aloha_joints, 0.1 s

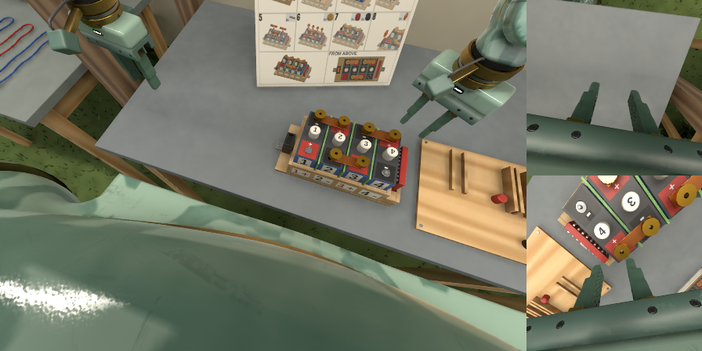R joints 121 39 -123 108 127 -81 116, 457 -189 153, 0 1 -100, 51 86 0, 34. L joints 91 80 -80 124 130 -115 74, 373 369 174, 0 0 -100, 13 99 0, 42. Torso joints 343. Base. Head 19 68. Camera 119 20 496, 36 12 -92, 32 -95 0
[1.589, 1.399, -1.401, 2.158, 2.264, -2.013, 1.293, 0.39, 2.119, 0.672, -2.143, 1.894, 2.222, -1.413, 2.019, 0.31, 0.343, 0.000, 0.000, 0.000, 0.329, 1.179]

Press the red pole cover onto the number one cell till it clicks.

[1.589, 1.399, -1.401, 2.158, 2.264, -2.013, 1.293, 0.39, 2.102, 0.830, -2.097, 1.918, 2.219, -1.525, 1.619, 0.31, 0.343, 0.000, 0.000, 0.000, 0.329, 1.179]
